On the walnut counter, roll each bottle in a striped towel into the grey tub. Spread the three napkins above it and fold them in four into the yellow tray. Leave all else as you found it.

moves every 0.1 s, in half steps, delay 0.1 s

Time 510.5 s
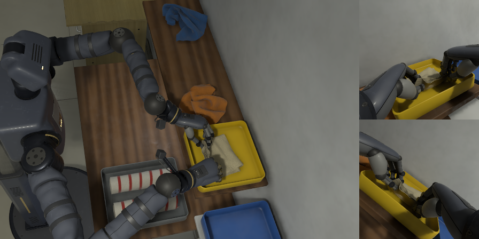C557 R566788385539587530578451539000t521539625i521555627m504550626r487548622l472549609e471782310 L560788407544577454411543487000t519456622i521441626m504444625r487447621l473446609e484766500

Rt494496499i500506500m500508500r500510500l500508500 Lt496509502i501500500m500498501r500494500l500494500
Rt494495499i500503499m500506500l500506500 Lt496509502m500498501
Ri500501499l500504500 Li500499500l500498500
Rt499499500 Lt500502500m500499500
hold
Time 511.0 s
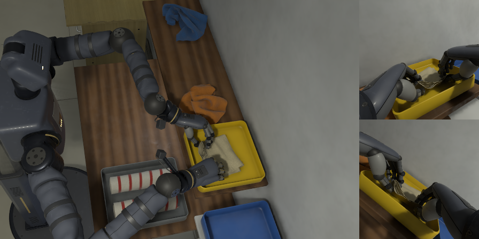C557 R566789385539587530578451538008t515535624i521558625m504559625r487558622l472560609e471782310 L560788407544577454411543487010t515466624i521441625m504441625r487441621l472439609e484766500

R502498501t500499500i500502500m500501500r500502500l500503500 L502498501t500501500i500498500m500498500r500498500l500498500
R502496501
R503496502t500496500i500504500m500504500r500504500l500505500 L502496501t500504500i500496500m500496500r500496500l500496500
R503496502l500503500 L502496501t500503500
R503496502t501495500i500505500m500505500r500505500l500504500 L503496500t500504500i500496500m500496500r501496500l500496500
R502494501i500503500l500503500 L503496500t500503500
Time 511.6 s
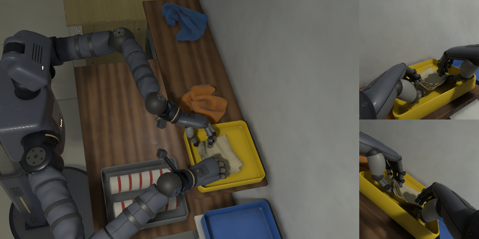C557 R567788385539587530578451539016t515532624i521562625m504563625r487563622l472565609e472781310 L561787407544577454411543487017t515469625i521437625m504437625r487436621l473434609e484765500

R502492501t500496500i500504500m500504500r500504500l500504500 L502492501t500504500i500496500m500497500r500497500l500497500
R499488502t500497500 L499488502
R497484500t500497500i500503500m500503500r500503500l500503500 L497484500t500503500i500497500m500497500r500497500l500497500e496486499
R496480499 L496480499e494484501
R493478500t500497500i500502500m500502500r500502500l500502500 L493476500t500502500i500498500m500498500r500497500l500497500e496484499
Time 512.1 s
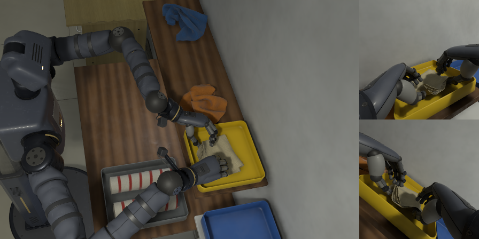C557 R567784385539587530578451538027t515526624i521568625m504568625r487569622l472571609e472780311 L561784407544577454411543487027t515474625i521432625m504432625r488432622l473430609e483763499

R490476497t500498500 L490476500503500500500e494484501
R483472493t500498500i500502500m500502500r500502500l500502500 L486474502506500499500t500502500i500498500m500498500r500498500l500498500e493478500
R478468489 L480470503507500500500
R473466485t500498500i500502500m500502500r500502500l500502500 L476466502508500499500t501502500i500498500m500498500r500499500l500498500
R470464483 L473466503511502498500r500499500
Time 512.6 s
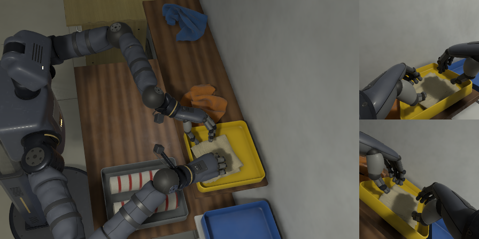C557 R562777383539587530578451539032t515524624i521571625m504571625r487571622l473573609e470780310 L557776408544579458411544489032t515477624i521429625m504430626r488429622l473427609e481757499

R472466484t500498500r500502500l500502500 L475468504511502498500t500502500m500498500r500499500
R475470487i500501500m500501500l500501500 L476470505510500500500i500499500r500499500
R480476490499500502500 L480478503508500499500t500501500
R486484492 L487486500506500499500
R492492497 L494492501
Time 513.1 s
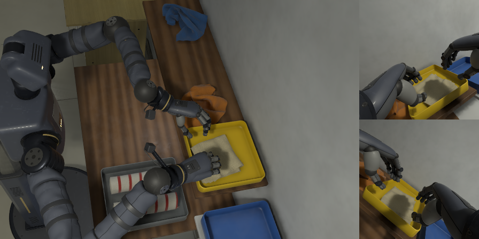C557 R556770380539587530579452539035t515522624i521572625m504572625r487573622l473574609e468779308 L552770409545582464411546493035t515478624i521428625m504428626r488428622l473426609e479752500

L499496502
hold
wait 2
L498500503503500502500t500501500r500499500l500499500
L498500506504500505500t500502500i500499500m500499500r500498500l500498500
L499502512507498510500
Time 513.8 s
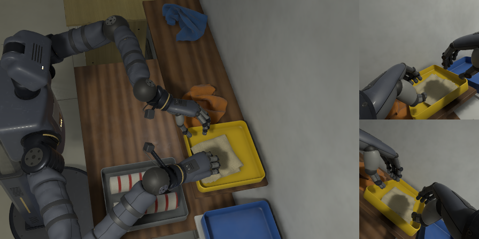C557 R556769379539587530579452539035t515522624i521572625m504572625r487573622l473574609e467779308 L551769409544583466411545494036t515479624i521428625m504428626r488427622l473425609e478751500

L500504520510498513500t500503500i500497500m500497500r500498500l500497500e494486498
L497504528514498518500t500502500
L495504534516496522500t500503500i500497500m500497500r500497500l500497500
L495506534519498524500
L497508535519498524500t500503500i500497500m500497500r500497500l500498500
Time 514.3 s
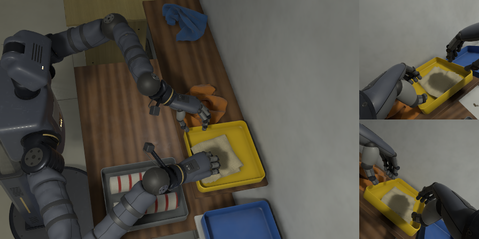C557 R556769380539587530579452539035t515522624i521572625m504572625r487573622l473574609e467779308 L550771416531592476405531496043t515482624i521424625m504424626r487424622l473421609e477748499

L498510533518496526500i500498500
L498514533518496526500t500503500i500498500m500498500r500498500l500498500
L498518533517496525500r500498500
L499520534515496523500i500498500m500499500r500498500l499498500
L500520530513496522500
